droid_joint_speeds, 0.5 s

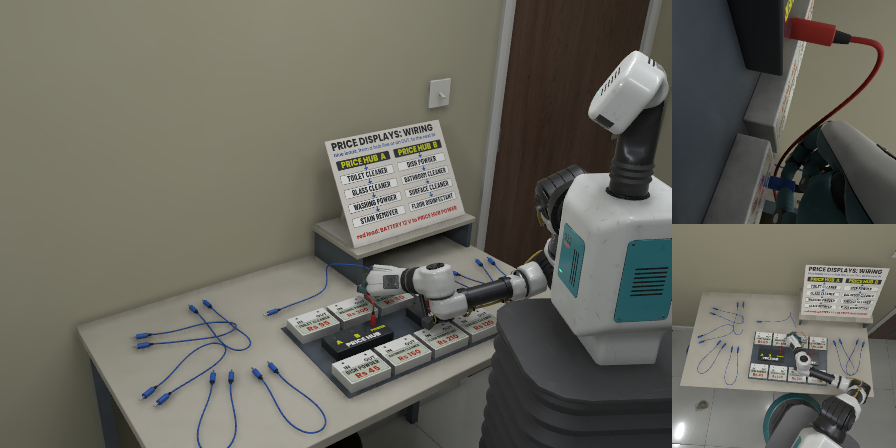R joints -25 33 112 -41 -51 17, 357 -478 44, 16 -85 -50, 99 14 8, 0, tips 15 35 106, 19 57 108, 7 44 67, -10 42 59, -22 40 54. Torso joints 351. Base. Camera 565 958 899, -7 -90 -42, -100 7 2

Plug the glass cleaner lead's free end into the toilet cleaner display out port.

[0.00, 0.00, 0.00, 0.00, 0.00, 0.00, 0.90, 0.000, -0.014, 0.004, -0.002, 0.014, 0.006, 0.000, 0.002, 0.008, 0.000, -0.002, 0.009, 0.000, -0.001, 0.007, 0.000, 0.000, 0.000, 0.000]
